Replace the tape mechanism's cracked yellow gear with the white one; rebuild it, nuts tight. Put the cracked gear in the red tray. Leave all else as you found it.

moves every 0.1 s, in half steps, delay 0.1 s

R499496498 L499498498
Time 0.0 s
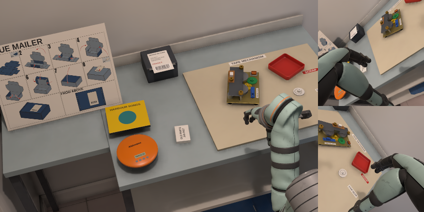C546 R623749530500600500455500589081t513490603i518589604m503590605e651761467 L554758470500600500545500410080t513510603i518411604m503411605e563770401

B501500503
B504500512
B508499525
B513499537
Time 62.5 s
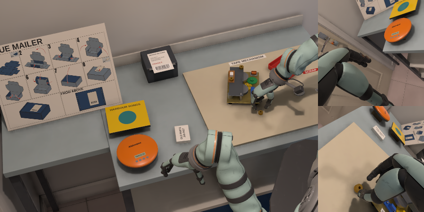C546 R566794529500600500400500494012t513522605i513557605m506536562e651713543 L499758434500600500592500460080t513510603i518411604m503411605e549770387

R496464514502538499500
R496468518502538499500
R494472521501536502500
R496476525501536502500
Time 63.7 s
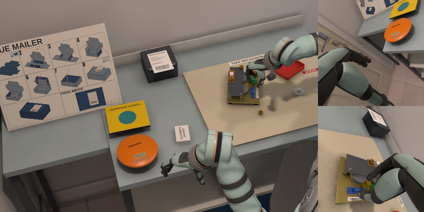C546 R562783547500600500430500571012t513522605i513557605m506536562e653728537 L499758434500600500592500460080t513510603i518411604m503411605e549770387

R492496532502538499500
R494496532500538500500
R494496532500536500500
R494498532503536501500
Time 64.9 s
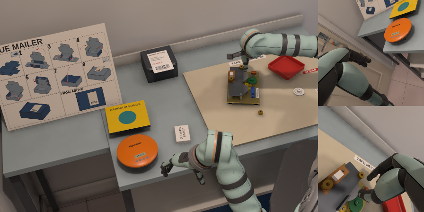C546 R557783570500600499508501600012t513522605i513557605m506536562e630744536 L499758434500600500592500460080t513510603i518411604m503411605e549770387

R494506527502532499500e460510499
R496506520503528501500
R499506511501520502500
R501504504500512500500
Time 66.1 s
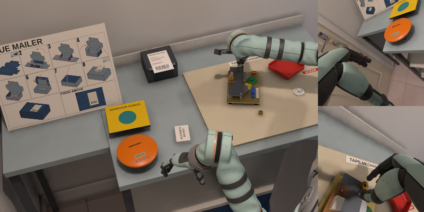C546 R556790577500600501537499593012t513522605i513557605m506536562e619748534 L499758434500600500592500460080t513510603i518411604m503411605e549770387

hold
hold
hold
R501496497500498500500t500505500i500496500
hold
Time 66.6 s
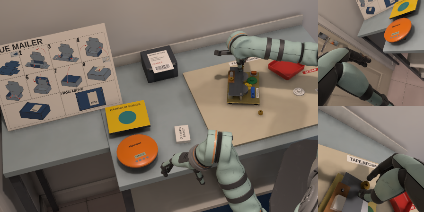C546 R556790577500600501537499593012t513522605i513557605m506536562e619749534 L499758434500600500592500460080t513510603i518411604m503411605e549770387

R501496497500498500500t500505500i500496500
R501496497500498500500t500505500i500496500
R501496497500496500500t500500499i501496500
R501496497500492500500t500500499i501495500
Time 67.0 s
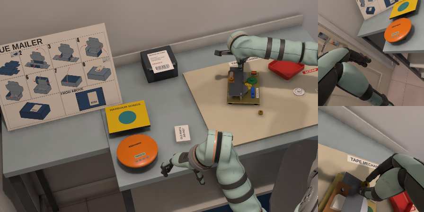C546 R556790577500600501535500594005t513527605i513552605m506536562e620748534 L499758434500600500592500460080t513510603i518411604m503411605e549770387

R501496497500484500500t500505499i500498499
R501496497500476500500t501511497i501492497m500500499
R501496497500470500500t501517495i502487495m500500497
R501496497500464500500t501518494i503485494
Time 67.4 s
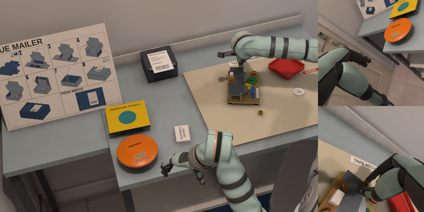C546 R556790577500600500521500598003t513528604i513551605m506536562e623746536 L499758434500600500592500460080t513510603i518411604m503411605e549770387

R501496497500456500500t501515495i502487495m500500497
R501496497500450500500t501516494i502485494m500500497e542460518
R501496497500446500500
R501496497500438500500m500500497
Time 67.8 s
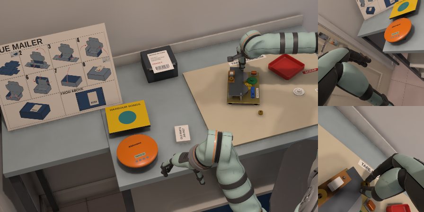C546 R556790577500600501487499599002t513529604i513551605m506536558e631740539 L499758434500600500592500460080t513510603i518411604m503411605e549770387

R503496497500420500500
R503496495498406501500
R503498495498398501500t501515495m500500498
R503498495498398501500e499408530
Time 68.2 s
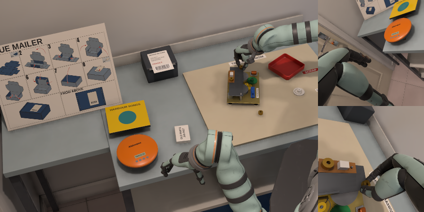C546 R556790577501600500431501572002t513530604i513552605m506536555e641727543 L499758434500600500592500460080t513510603i518411604m503411605e549770387

R504496499498410501500
R503494503500424500500t504513496m500501499e487490506
R501496502500424500500e491550491
R502496499498412501500
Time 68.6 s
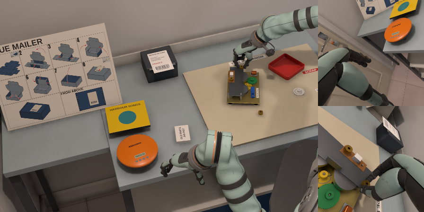C546 R556790577502600501401501515002t514530604i513552605m506537554e639715547 L498758434500600500592500460080t513510603i518411604m503411605e549770387

R501496497498400501500t500514495m500501499
R499496498500396500500
R499496496500400500500
R498496494500414500500
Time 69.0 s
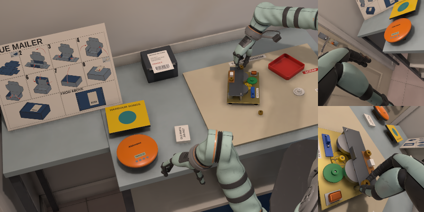C546 R556790578500600501417500444002t515530604i513552605m506538553e629727546 L499758435500600500592500460080t513510603i518411604m503411605e549770387

R498496494500432500500
R501496496501452497500
R501496496501470497500
R501496496501486497500
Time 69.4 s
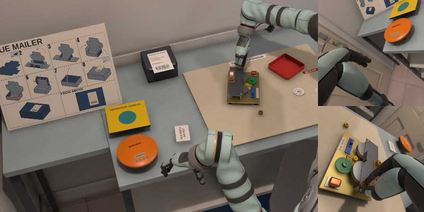C546 R556790577499600500451500413003t514529605i513551605m506538552e612729547 L499758434500600500592500460080t513510603i518411604m503411605e549770387

hold
hold
R501496496502504499500t500511497i502490497
R501496497502512499500t500503499i501498499
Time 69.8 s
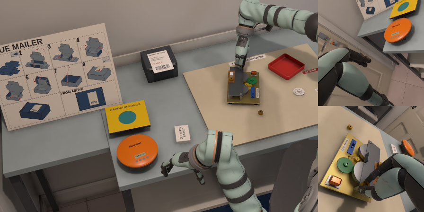C546 R556790577500600500454500411003t514528605i513550605m506538552e610728547 L499758434500600500592500460080t513510603i518411604m503411605e549770387

R501496497502530499500t500499500i500501500
R504496499500550500500t500499500i499502500
R504498499500576500500t500498500i499502500
R504498499500596500500i500503500
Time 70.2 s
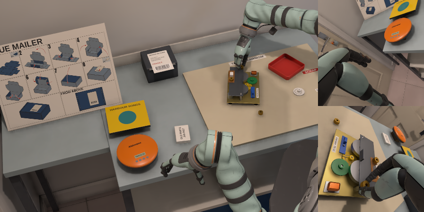C546 R556790577500600501430501428007t514526605i513552605m506538552e617729547 L499758434500600500592500460080t513510603i518411604m503411605e549770387

R506496498501604502500t501497500i500503500
R504496499501606502500e577452497
R501496497501596502500
R501496496501584502500t500499500
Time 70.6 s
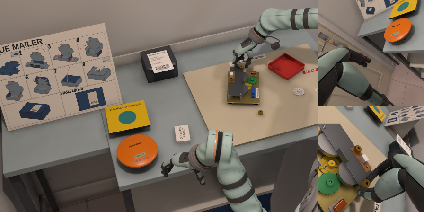C546 R556790578501600500400501497011t514523605i513556605m506538552e636723546 L499758434500600500592500460080t513510603i518411604m503411605e549770387

R499498492501578502500e520486497
R497496491499580503500e525548479
R501496497501586502500t499499500i500499500m500499504e514574472
R503494501503594501500m500499505
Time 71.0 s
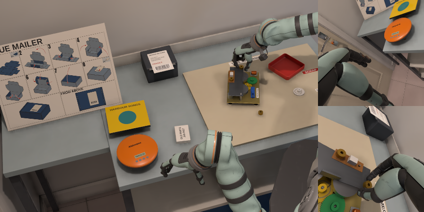C546 R556791576501600499417501555011t514523605i513556605m506538553e642720545 L499759434500600500592500460080t513510603i518411604m503411605e549770387

R500494500503602501500i500500501
R498496501502606499500
R498496501502606499500m500500502
R500496500502594499500t499500500
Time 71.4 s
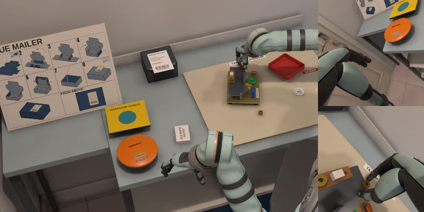C546 R556790577499600499478500598012t514522605i513556606m506537557e636737539 L499758434500600500592500460080t513510603i518411604m503411605e549770387

R501496497501578497500i500500499
R501498497501558497500m499500502
R501498497501538497500
R501498496499520498500
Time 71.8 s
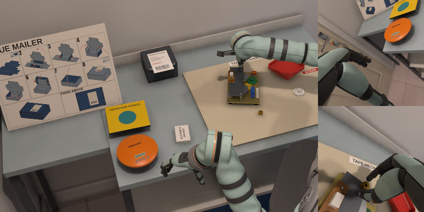C546 R556790578499600501531500595012t513522605i513556605m505537559e622749533 L499758434500600500592500460080t513510603i518411604m503411605e549770387

R501496497499508498500m500500502
hold
hold
Rt500503499m500500501
R501496496500498500500t500507499i500496500
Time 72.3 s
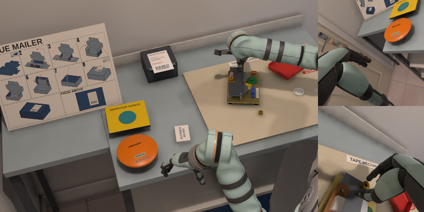C546 R556790578500600500537500593012t513522605i513556605m505537561e619751532 L499758434500600500592500460080t513510603i518411604m503411605e549770387

Rt500506500
R501496497500498500500t500504500
R501498497500494500500t500498500i500496500
R501498497500488500500i500496500
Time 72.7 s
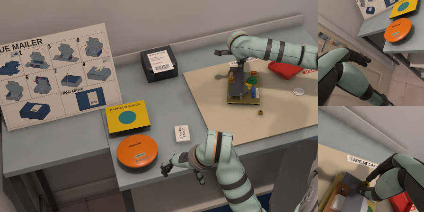C546 R556790577500600500535500594006t513526605i513553605m505537562e619751532 L499758434500600500592500460080t513510603i518411604m503411605e549770387

R501496497502472499500t500503499i500499500
R501496496500452500500t500508498i501496498m500500499
R501496496500426500500t501512497i502492497m500500497
R503496497500404500500t501511497i502490496
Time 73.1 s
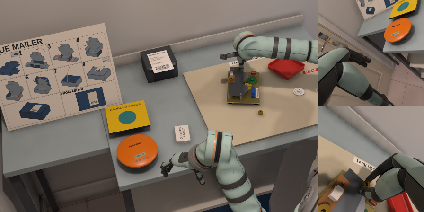C546 R556790577500600500507500600004t513528604i513552605m505537562e625747535 L499758434500600500592500460080t513510603i518411604m503411605e549770387

R503496497498394501500t500510497i501491497m500500497
R503494495498394501500m500500497e558412529
R503496495498396501500i501490497
R503496495498398501500t499507498i501491497m500500497
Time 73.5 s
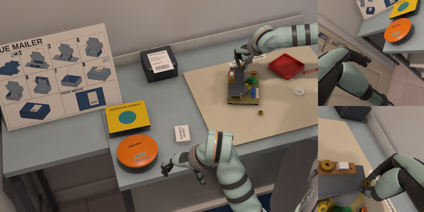C546 R556791577501600500435501576002t514530604i513553605m505537558e640731541 L499758434500600500592500460080t513510603i518411604m503411605e549770387

R503496497499406503500
R503494503501418502500
R502494506500420500500t501506498i502489496m500500498
R501494502500408500500
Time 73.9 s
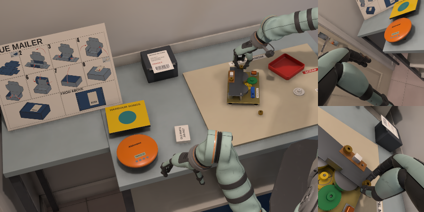C546 R556791577501600501402501518002t514530604i513553605m505537555e640716546 L499758434500600500592500460080t513510603i518411604m503411605e549770387

R499494498498398501500
R499496498498394501500t499507498i502489497m500501498
R499494496498398501500
R498494494498412501500
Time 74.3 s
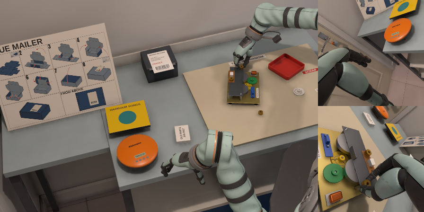C546 R556791578500600501416501445003t514530604i513552605m505538553e629727546 L499758434500600500592500460080t513510603i518411604m503411605e549770387

R498494494500428500500
R498494494499448498500
R501494496499468498500
hold
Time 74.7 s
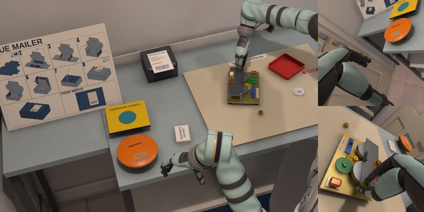C546 R556790577500600500451500413004t514528604i514551605m505538552e612728547 L499758434500600500592500460080t513510603i518411604m503411605e549770387

R501494496502496499500t499509497i501492497
Rt499506499i500496499
Rt499504499i500498499m500500501
Rm500499502
Rm500500502
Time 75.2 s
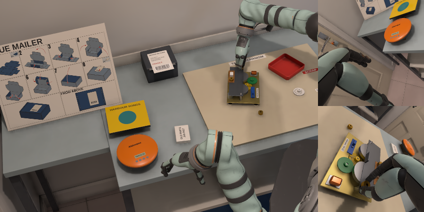C546 R556790577500600501454501411005t513527605i513551605m505538553e610728547 L499758434500600500592500460080t513510603i518411604m503411605e549770387

R499496496500502500500t499502500i500499500m500500501
R499496496500506500500t500501500i500500501m500500499
R501496497500522500500t500499500i500501500
R503496497500544500500t500499500i500502500m500500499
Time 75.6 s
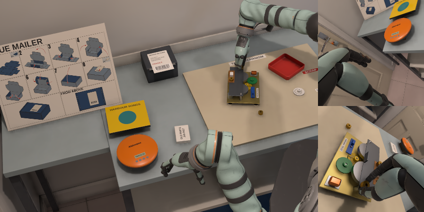C546 R556790577500600501450501413006t513526605i513552605m505537553e611728547 L499758434500600500592500460080t513510603i518411604m503411605e549770387

R503498497500568500500t500498500i500503500
R504496499501590502500t500498500i500503500
R504496499501604502500i500501500
R506496498501606502500t500497499m500500503e585460495
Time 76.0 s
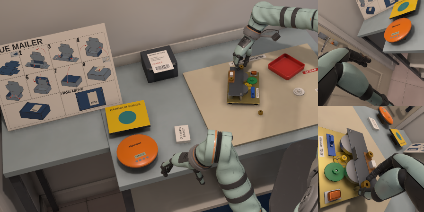C546 R556790577501600501411501454009t513524605i513555605m505537553e626728546 L499758434500600500592500460080t513510603i518411604m503411605e549770387

R503496497501598502500i500501500m500500505
R501496496501584502500
R500498494501578502500m500500502e515460506
R497498492499578503500m500500502e521522487
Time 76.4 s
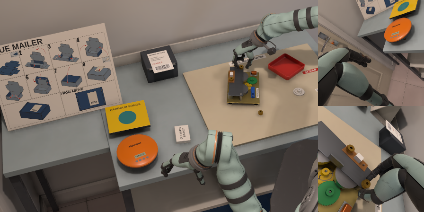C546 R556790577502600501403502522012t513522604i513556605m505537557e639717547 L499758434500600500592500460080t513510603i518411604m503411605e549770387

R499496496501582504500e519566475
R503494501503590501500m500499503
R503496501503600501500m500499503
R498496501503606501500
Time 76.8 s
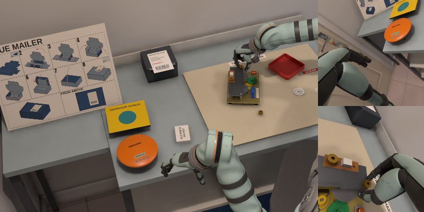C546 R556790577500600499436501577012t513522604i513556605m506537560e642726543 L499758434500600500592500460080t513510603i518411604m503411605e549770387

R498496501502606499500m500500502
R500496500502600499500
R501496497501586497500t500501500
R501498497501566497500
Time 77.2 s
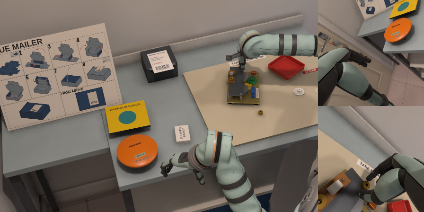C546 R556790577499600500507500600012t513522604i513556605m506536562e630742537 L499758434500600500592500460080t513510603i518411604m503411605e549770387

R501498497499544498500
R501496497499528498500
hold
hold
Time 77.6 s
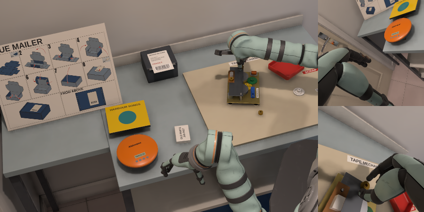C546 R556790577500600500536500593011t513523604i513556605m506536562e619750533 L499758434500600500592500460080t513510603i518411604m503411605e549770387

hold
Rt500504500i500497500
hold
R501496497500498500500i500497500
Rt500503500i500496500
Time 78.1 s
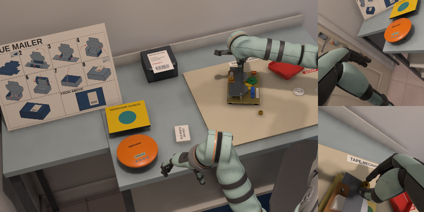C546 R556790577500600500536500593007t513526604i513554605m506536562e619750533 L499758434500600500592500460080t513510603i518411604m503411605e549770387

R501496497500496500500t499503500
R501496497500490500500t499498500i500496500
R501498496500472500500t500501500i500499500
R501498496500450500500t501506498i501495498m500500499
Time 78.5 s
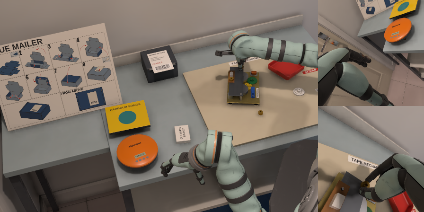C546 R556790577500600500529500596006t513526604i513552606m506536562e620750533 L499758434500600500592500460080t513510603i518411604m503411605e549770387

R501496496500424500500t500509498i501492497m500500497
R503496495500404500500t500507498i501493498
R503496495500396500500t499507498i501492498m500500497
R503496495498394501500t500507498i502491497m500500497
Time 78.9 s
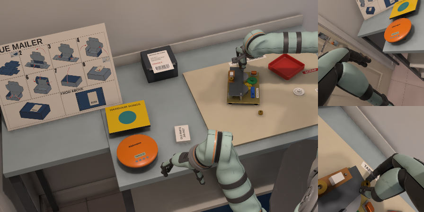C546 R556790577501600501469500595003t514528604i513552605m506536559e634739538 L499758434500600500592500460080t513510603i518411604m503411605e549770387

R503496495498396501500t500507498i502489497
R503496495498398501500i502489496m500500497
R503496497498406501500t500506498e487414532
R503494501499418503500m500500497
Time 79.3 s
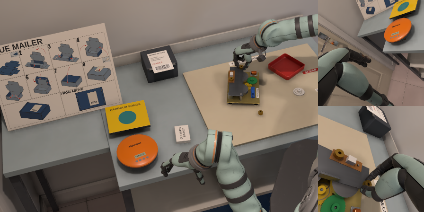C546 R556791576501600500411501546002t513530603i513553605m506537556e642722544 L499758434500600500592500460080t513510603i518411604m503411605e549770387

R504494505500422500500e485522499
R503494501500410500500
R501494497498398501500m500501499
R499494498496394501500
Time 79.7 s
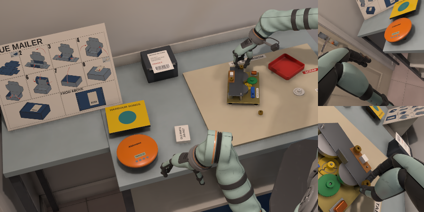C546 R556790577501600501402501482002t514529604i513552605m506537554e637722546 L499758434500600500592500460080t513510603i518411604m503411605e549770387

R497494497498398501500
R498494494500410500500
R498494494500428500500
R499494496499450498500
